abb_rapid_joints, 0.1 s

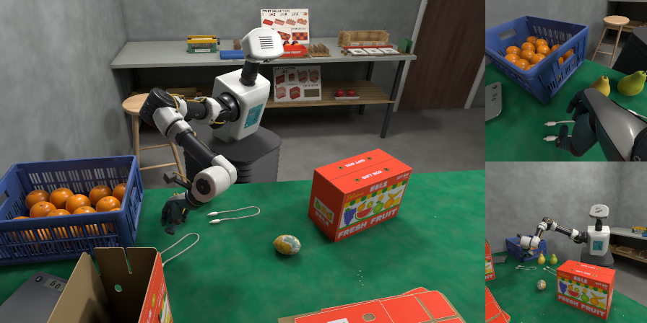R joints -3 119 95 102 -103 -139, 370 -632 100, -1 -61 -79, -92 32 -24, 13, tips 17 27 107, 18 67 108, 6 43 74, -10 40 66, -22 39 60. Torso joints 118. Base. Camera 1006 -974 781, -58 60 -55, 72 70 0
MoveAbsJ [-3.0,119.0,95.3,102.1,-103.3,-138.6], vmax, fine, tool0;
g_MoveTo 13.4;
Set_thumb [17.3,26.7,106.6];
Set_index [17.8,66.9,107.7];
Set_middle [6.2,43.4,74.2];
Set_ring [-10.1,40.3,66.3];
Set_little [-21.6,39.4,59.7];
Set_torso [118.4];
Set_base [0.0,0.0,0.0];

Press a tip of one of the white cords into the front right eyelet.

MoveAbsJ [-5.1,117.9,97.8,95.9,-104.7,-151.5], vmax, fine, tool0;
g_MoveTo 13.5;
Set_thumb [17.3,26.5,106.7];
Set_index [17.8,67.0,107.7];
Set_middle [6.2,43.4,74.3];
Set_little [-21.3,39.4,59.8];
